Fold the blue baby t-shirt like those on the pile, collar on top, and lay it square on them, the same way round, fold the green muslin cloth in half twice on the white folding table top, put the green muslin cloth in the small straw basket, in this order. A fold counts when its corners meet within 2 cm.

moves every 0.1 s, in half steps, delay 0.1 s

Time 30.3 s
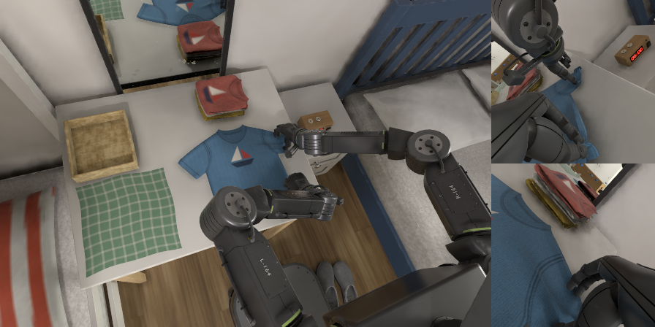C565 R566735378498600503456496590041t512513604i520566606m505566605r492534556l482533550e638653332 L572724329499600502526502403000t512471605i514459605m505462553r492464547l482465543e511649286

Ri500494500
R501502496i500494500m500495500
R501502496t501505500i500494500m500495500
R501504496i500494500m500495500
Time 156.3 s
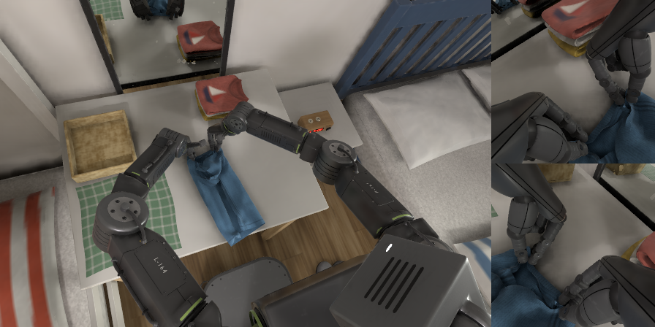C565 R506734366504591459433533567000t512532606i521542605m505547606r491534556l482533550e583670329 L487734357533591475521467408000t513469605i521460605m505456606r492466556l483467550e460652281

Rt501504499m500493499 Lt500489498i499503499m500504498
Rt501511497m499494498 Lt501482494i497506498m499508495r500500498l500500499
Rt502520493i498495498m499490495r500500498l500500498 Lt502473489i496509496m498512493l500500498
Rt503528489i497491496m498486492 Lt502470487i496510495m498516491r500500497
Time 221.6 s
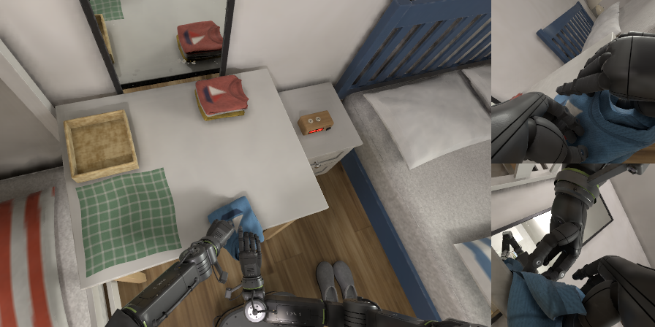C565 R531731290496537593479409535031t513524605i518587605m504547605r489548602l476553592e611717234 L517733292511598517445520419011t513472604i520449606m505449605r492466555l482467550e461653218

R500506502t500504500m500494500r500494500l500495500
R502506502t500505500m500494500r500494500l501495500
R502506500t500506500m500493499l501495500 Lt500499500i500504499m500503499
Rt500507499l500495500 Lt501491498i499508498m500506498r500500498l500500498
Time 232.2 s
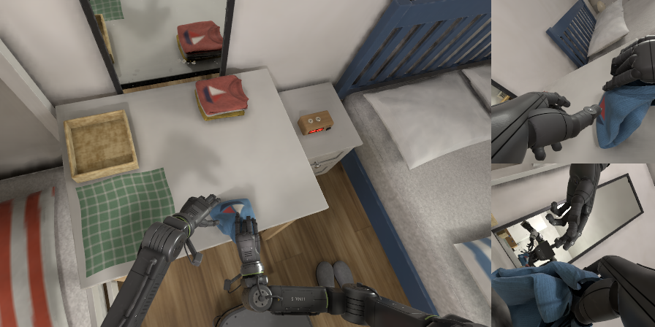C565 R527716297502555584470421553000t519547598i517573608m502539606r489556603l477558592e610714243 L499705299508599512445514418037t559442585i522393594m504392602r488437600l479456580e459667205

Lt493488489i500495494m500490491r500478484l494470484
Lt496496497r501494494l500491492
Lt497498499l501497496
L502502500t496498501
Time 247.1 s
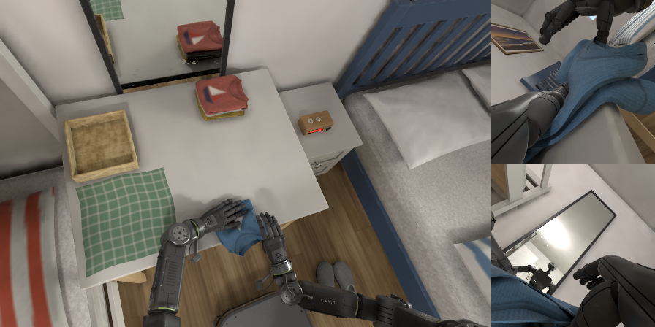C565 R543725297468540586480408535081t513490603i518589604m503590605r490590603l476588586e635718236 L517747304537590522423544454024t543412562i522380583m503371586r485378582l467397571e482694216

Li501499496
Li501500499
L502502500
Li500499500
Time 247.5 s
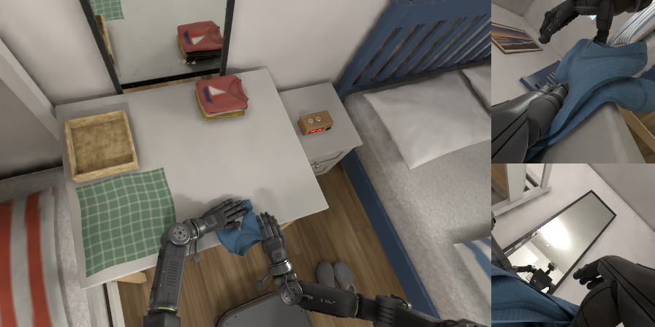C565 R543725297468540586480409535081t513490603i518589604m503590605r490590603l476588586e635718236 L517747304537590522422543454024t544412562i522380579m503371585r485378582l467397571e482694216

Li500500502
L501502504
L500502508i500502504
L497502513498498502500i500503504
L495502515i500502503
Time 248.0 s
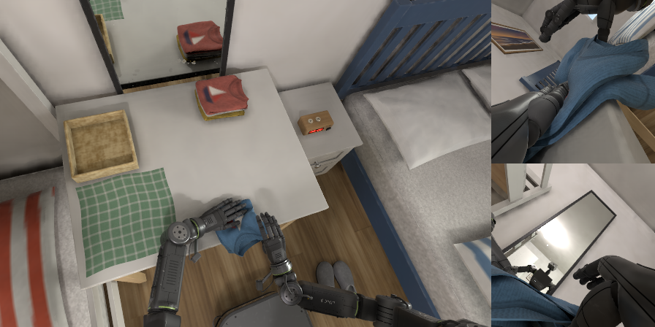C565 R543725297468540586480408535081t513490603i518589604m503590605r490590603l476588586e635718236 L517747305537590522422543454025t544412562i523379580m504371585r485378582l467397571e483694217

L494502520i500501502
L493502522
L493502524m500502502l500500501
L493502524
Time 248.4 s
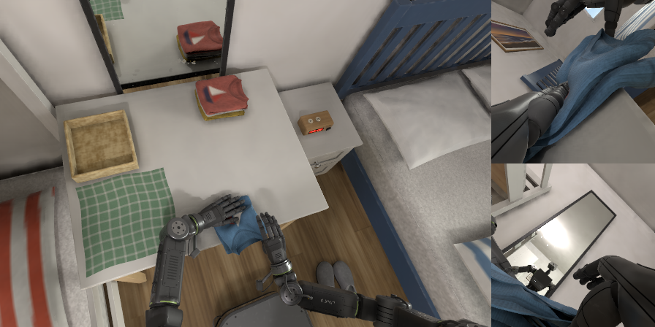C565 R543725297468540586480408535081t513490603i518589604m503590605r490590603l476588586e635718236 L516747308537590522423543454025t544412562i523379581m504371585r485378582l467397571e484694220

L493502524
L493502524
L493502522499498504500i499502502
L493502524m499502502
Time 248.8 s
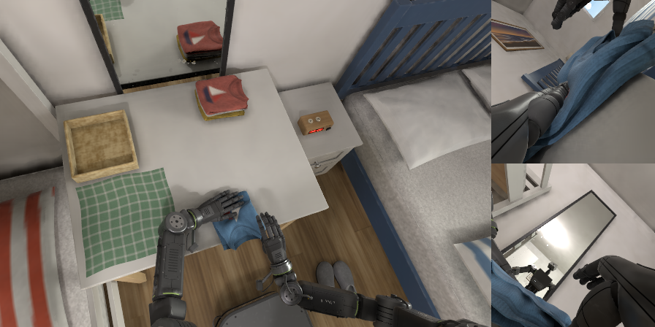C565 R543725297468540586480408535081t513490603i518589604m503590605r490590603l476588586e635718236 L514747312537590522423543454025t544412562i523379581m504371585r485378582l467397572e487692225

L491502523l500500499
L493502522
L492502520i499502503
L495504515
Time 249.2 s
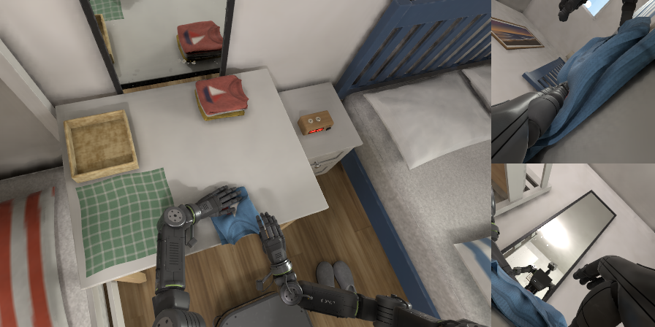C565 R543725297468540586480408535081t513490603i518589604m503590605r490590603l476588586e635718236 L513747315536591522422542453025t544412562i523379581m504371585r485378582l467397572e490691230

L496502511m499502503
hold
L501502504i499502502
Li499502502m499503503
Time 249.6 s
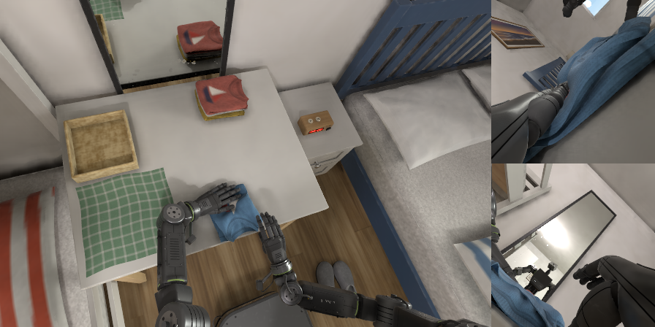C565 R543725297468540586480408535081t513490603i518589604m503590605r490590603l476588586e635718236 L512747317536591522422542453025t544412562i523379581m504371585r485378582l467397571e492689233

hold
hold
Li499502502
R503498497498500498500
R511494495495498497500
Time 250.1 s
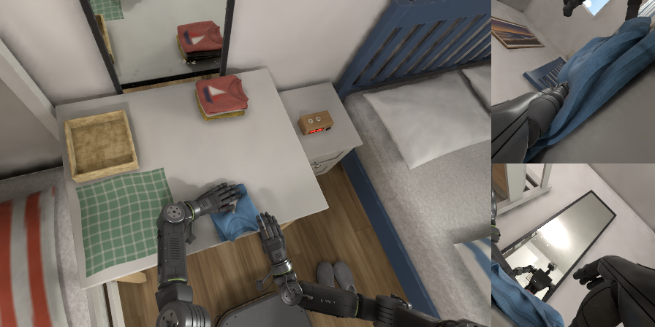C565 R543725297468540586480409535081t513490603i518589604m503590605r490590603l476588586e635718236 L512747318536591522422542453024t544412562i523379581m504371586r485378582l467397571e492689233

R523488491489496496500
R532482487484494493500
R538476487480494492500
R541472491475492489500
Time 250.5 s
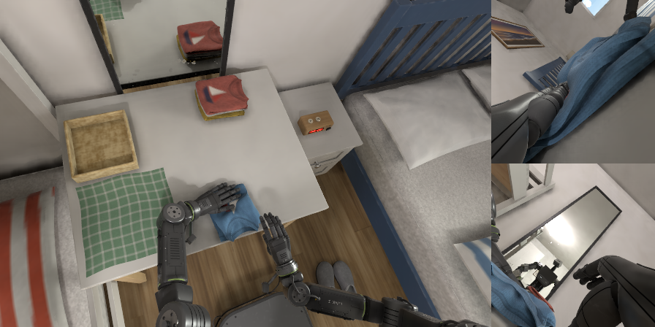C565 R546724296468545583477411539081t513490603i518589604m503590605r490590603l476588586e640717234 L512747318536591522422542453024t544412562i522379581m504371586r485378582l467397571e492689233

R541472499471490488500
R537472508469488489500 Li499503503
R532474515469486489500
R528474522469486489500
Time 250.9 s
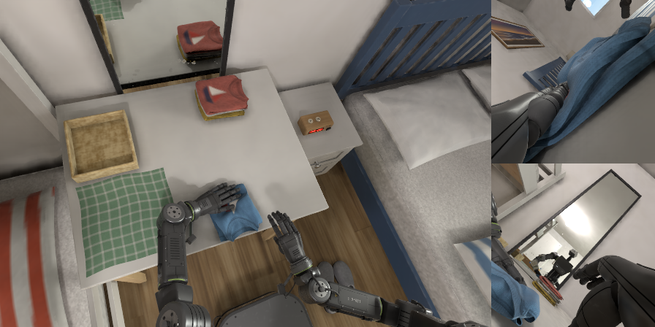C565 R553720295467562571468422553081t513490603i518589604m503590605r490590603l476588586e648716232 L512747318536591522422542453024t544412562i522380581m503371586r485378582l467397571e492689233

R522478526469486489500
R516482527467486489500
R511488528466488487500 Li499502503
R502498528466492485500
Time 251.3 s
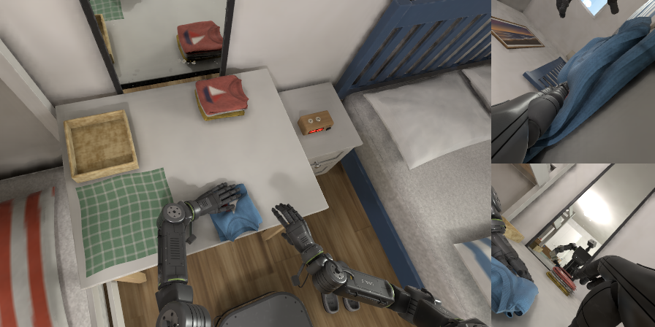C565 R557717299466576556458435563081t513490603i518589604m503590605r490590603l476588586e654712241 L512747318536591522422542453024t544412562i522380581m503371586r485378582l467397571e492689233

R496510526468494485500 Lm500502502
R491522525474496485500
R493526522478496486500 Li499502502
R494526518485498489500
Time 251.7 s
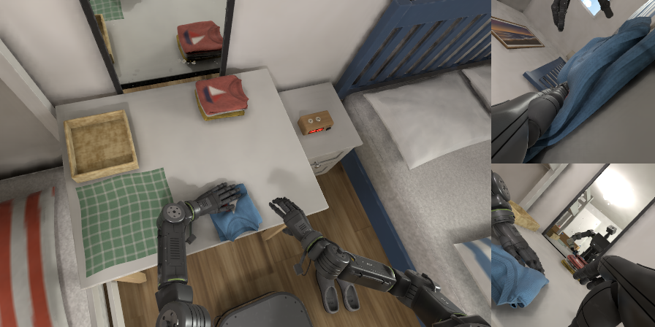C565 R556719303472587540451451572081t513490603i518589604m503590605r490590603l476588586e653709251 L512747318536591522422542453024t544412562i522379582m504371585r485378582l467397571e492689233

R497520513490498492500 Lt499500500
R497512507495500495500
hold
hold
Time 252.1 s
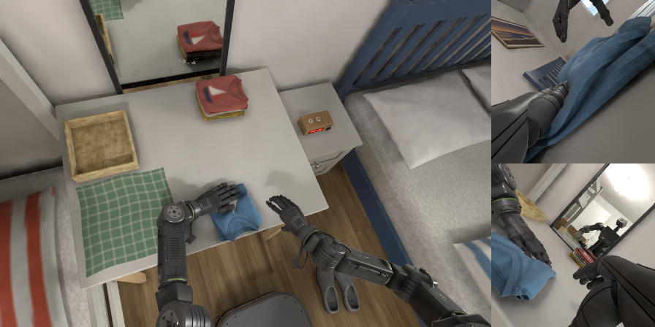C565 R556723305475590535448457574081t513490603i518589604m503590605r490590603l476588586e651708255 L512747318536591522422542453024t544412562i522379581m504371585r485378582l467397571e492689233

Lt499500501
hold
Ri500501500
Rt514507502i500506498m500502500r500501499 Li500502502
Rt540532497i502517491m500513498r499506497l499501499
Rt550558483i503523485m500523493r498517492l497503498 Lm499502503
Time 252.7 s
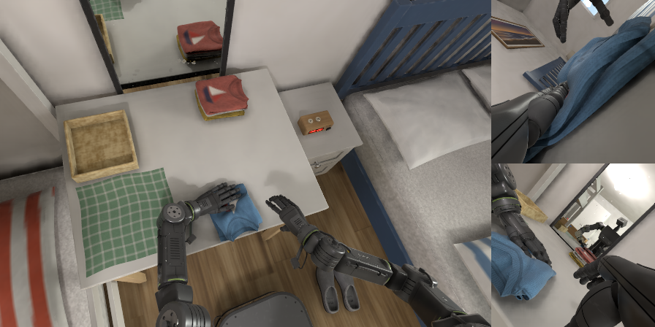C565 R555723306476591535448458574081t520493604i518592603m503591605r490590602l476588586e650708255 L512747318536591522422542453024t544412562i523379581m504371585r485378582l467397571e492689233

Rt533575466i504526480m500529487r497522489l493509493
Rt499571461i503520482m500522487r496523485l491514487
Rt482546473i502510490m500513490r498512490l493512489 Lt498500502i499503503
Rt486520488i501504496m500508492r499507494
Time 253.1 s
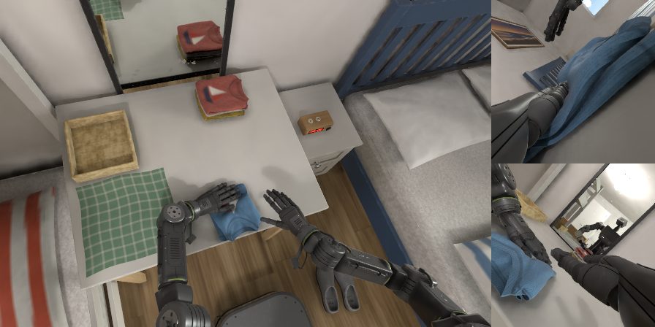C565 R555723306476591535448458574033t562575568i522618585m503622592r486615589l470596579e650708255 L512747318536591522422542453024t544412562i523379581m504371586r485378582l467397571e492689233

Rt490506498i501502497r499505495 Lt497500501
Rt495502500m500504496l499503497 Lt499501501
Rt496502499r500502497l499501498 L500504498498498502500
Rr500502497l500500499 L500502498498496502500t498500501
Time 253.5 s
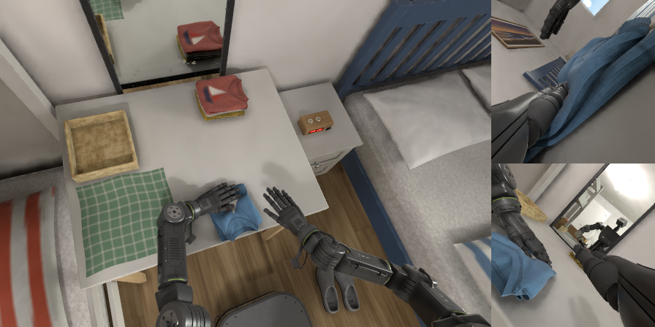C565 R555723306476591535448458574025t547586563i523620581m503629586r485622582l467601575e650708255 L512747318536591522422542453024t543412562i522380581m504371586r485378582l467397571e492689233

Rl500501498 L497502495498490502500t497499501i499502503
Rr500502498l500502497 L496502493498486502500
L495504489498480500500
L495504487498474500500t500501501i500502503m500503502
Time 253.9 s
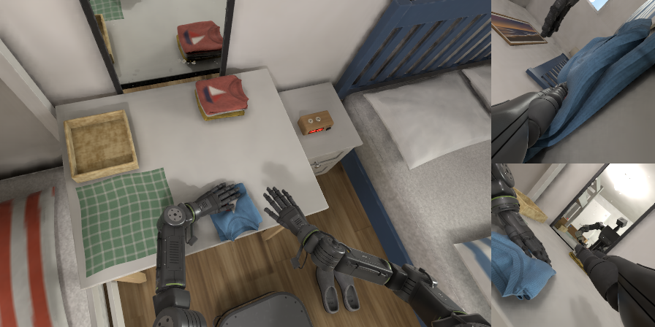C565 R556723306476591535448458574025t546587562i523621581m503629585r485621583l467602573e650708255 L512747317535591523424542450024t543412563i522379581m503371586r485378582l467397571e490690230

Rr500501498 L495504485498470500500t500501500
L495502485500468502500
Rr500500499 L496502484500468502500t499500500i500501501
Rr500499501 L496502484500468502500t498499501
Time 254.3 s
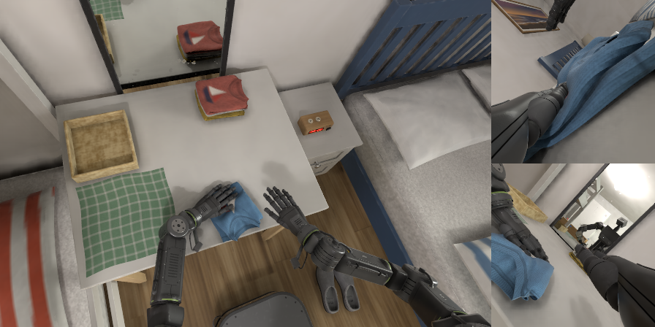C565 R556723306476591535448458574025t546587562i523621581m503629585r485622581l467603571e650708255 L511747315530591529434541437024t543412562i523379581m504371585r485378582l467397571e485694221

L498504482500468500500
L498504482500468500500i499501500m499503503
L498502482500470500500t500501500i499501500
L498502484500470502500i499501500
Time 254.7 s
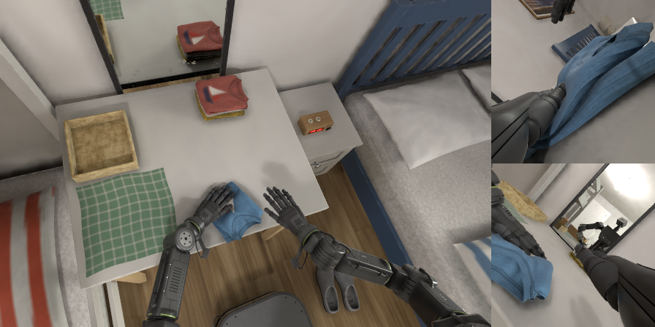C565 R555723306476591535448458574025t546587562i523621581m503629585r485621582l467603571e650708255 L510747313524591534447542426023t542411563i522379581m504372585r485378582l467397571e481695213

L500504484498470502500t501501500i500501499m500503504
L502504481498470500500i500501499
L504504481500472500500t500500501i500501499m500502504
L506502482500472500500i500500497
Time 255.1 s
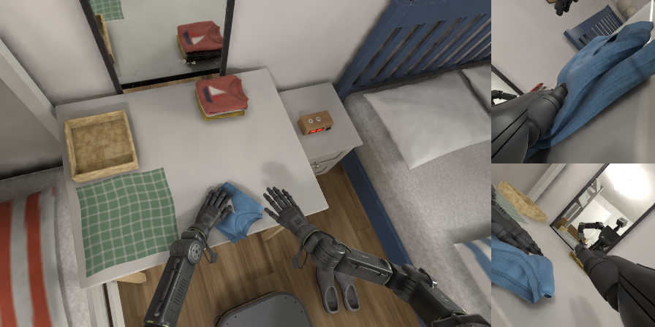C565 R555723306476591535448458574025t546587562i523621581m503629585r485621582l467603571e650708255 L510747311518591537458541419024t543412562i523379581m504371585r485378582l467397571e476693208

L506502482500472500500i500499496
L506502482500470500500t499500501i500499496m499502502
L504504481500470502500t500501501i500501499m499501501
L504504483498470502500i500499498
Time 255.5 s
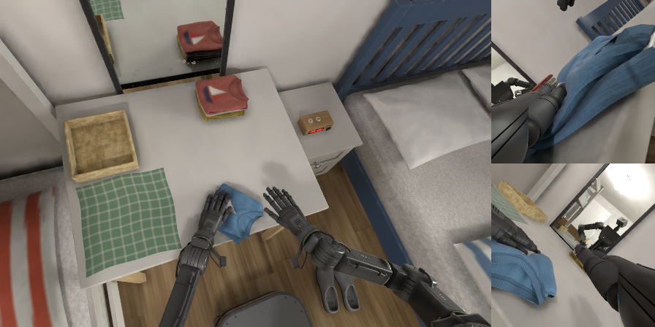C565 R555723306476591535448458574025t546587562i523621581m503629585r485621582l467603571e650708255 L511747308512591540473542413024t542411563i522378577m504371586r485378582l467397571e481700201

L504504483498472502500i500501503m499501501
L506504482498472502500t499500500i500501504m499501500
L506504482500472502500m499501500
L508504482500472502500m499501500
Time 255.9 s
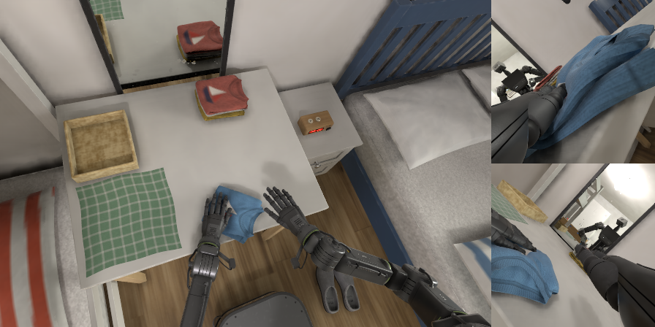C565 R555723306476591535448458574025t546587562i523621581m503629585r485621582l467603571e650708255 L512747305505591542487542410025t541412562i522378579m503371586r485378582l467397571e492709194

L510504481498474500500i500502502m500501499
L510504481498474500500m500501499
L510504481498474500500i501502502m500500498
L512504481498474502500m500499497
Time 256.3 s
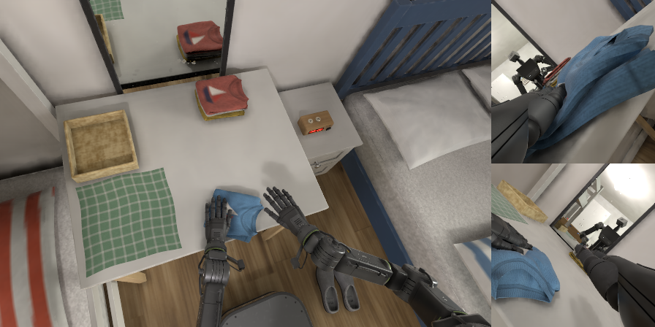C565 R555723306476591535448458574025t546587562i523621581m503629585r485621582l467603571e650708255 L513747303499591542501542409024t541412562i522379580m504371586r485378582l467397571e504715189

L513504483498476500500m500498495
L514502482498476500500i500501503m500497494
L514502482498476500500m500497493
L514504482498478502500m499497493
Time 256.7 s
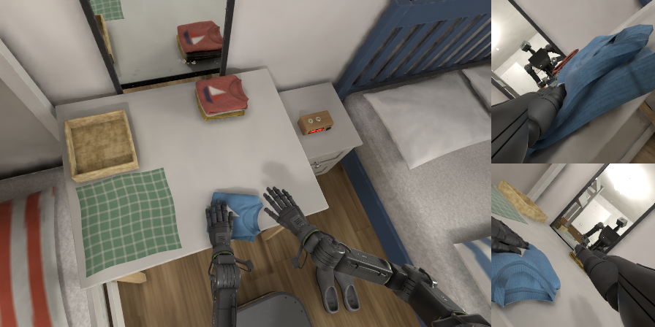C565 R555723306476591535448458574025t546587562i523621581m503629585r485621582l467603571e650708255 L515747300493591542513542410025t541411562i523379580m504369583r485378582l467397571e517718186

L514502482500478502500i500503503m500499496
L514502482500480502500m500501502
L514502482500480500500i500503504m500503505
L516504482498480500500m500503505
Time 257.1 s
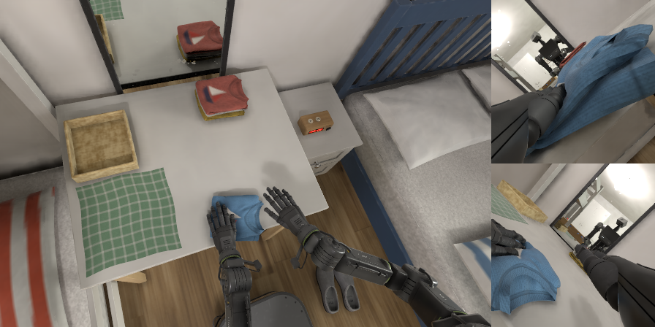C565 R556723306476591535448458574025t546587562i523621581m503629585r485621582l467603571e650708255 L517747298488591541524542413026t541411562i523379581m504367579r485378582l467397571e530719185

L517502484498482500500m500502504
L517502484498482500500m500502504
L517504484498484502500m500503504
L515504484500488500500i500503503e536494494
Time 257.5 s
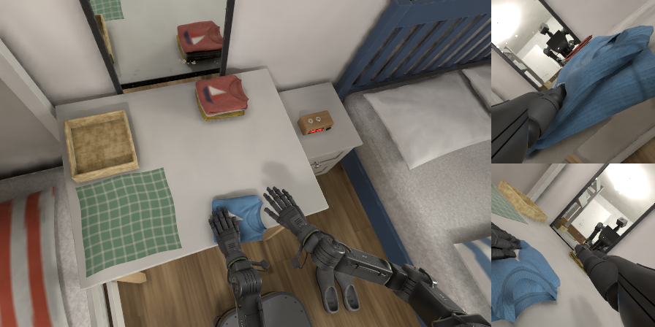C565 R556723306476591535448458574025t546587562i523621581m503629585r485621582l467603571e650708255 L520747295484591539533542415025t540411562i522379581m503369584r485378582l467397571e541718184

L511504487500490500500e515498493
L508504490i500503502m500502503
L505504493498496500500i500503502
Li500503502
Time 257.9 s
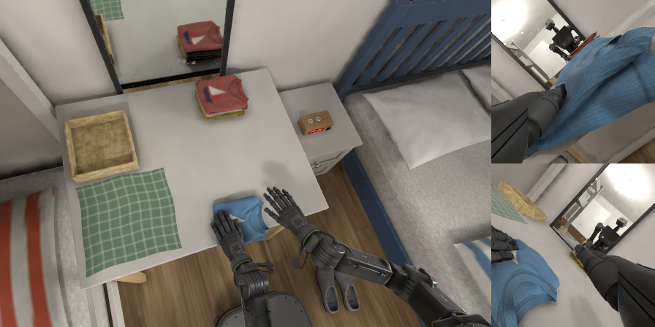C565 R556723306476591535448458574025t546587562i523621581m503629585r485621582l467603571e650708255 L521747293482590539537543418024t541411562i522380582m503370585r485378582l467397571e546717183

L501504496i501503502m501503502
Li501503501
hold
Li501501498
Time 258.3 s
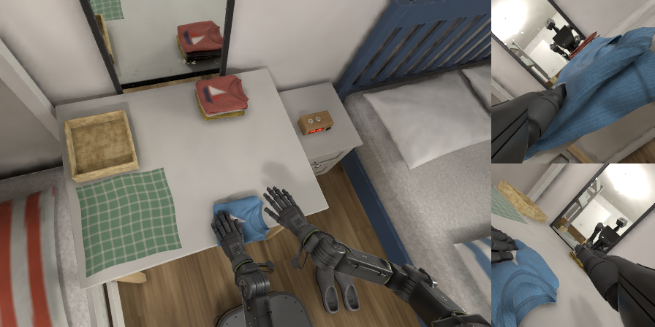C565 R556723306476591535448458574025t546587562i523621581m503629585r485621582l467603571e650708255 L522747293481590539537543418023t541411562i523380582m504371585r485378582l467397571e547717182

hold
Li500502501
Li500501501m500502503
L502504498i500501502
L501504496
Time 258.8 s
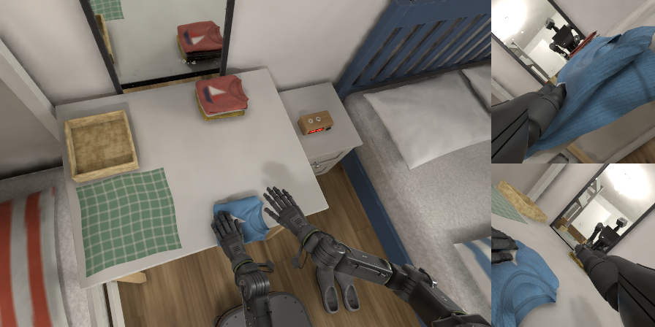C565 R556723306476591535448458574025t546587562i523621581m503629585r485621582l467603571e650708255 L522747293481590538537543418023t541411562i523380579m504371585r485378582l467397571e547717182

L501504496498498500500i500502504e498500498
L503502493498496500500
L504504491498494500500i500504505e501500496
L505504487498492498500i500502503m500503504e503498493
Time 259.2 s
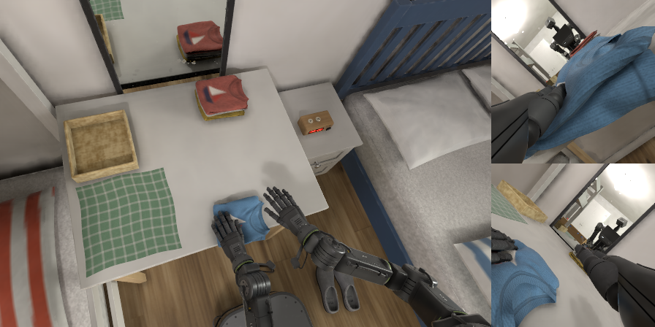C565 R556723306476591535448458574025t546587562i523621581m503629585r485621582l467603571e650708255 L522747293480590538538543418024t541411562i523379580m504371585r485378582l467397571e547717182

L500498498500500500500i500502503e500500500
Lt500500501
hold
Li500502503m500503503
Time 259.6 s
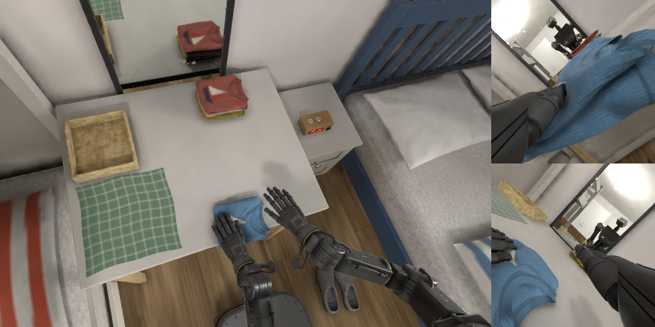C565 R556723306476591535448458574025t546587562i523621581m503629585r485621582l467603571e650708255 L522747292480590538539543419023t541411562i523380581m504371586r485378582l467397571e547717181

hold
Lt501501500m500502502
Lm500502501
Li500502501
